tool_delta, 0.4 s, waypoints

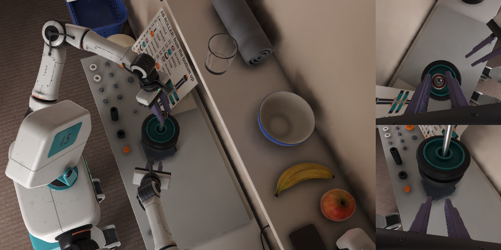R 44 1370 418, 8 79 61, 99 -1 -13, 29. L 66 1212 563, 32 93 -20, -53 0 -85, 34. Base. Camera 1586, 12 91 39, 99 -13 0

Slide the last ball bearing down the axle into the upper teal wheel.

R500500500 L473501567500500500490
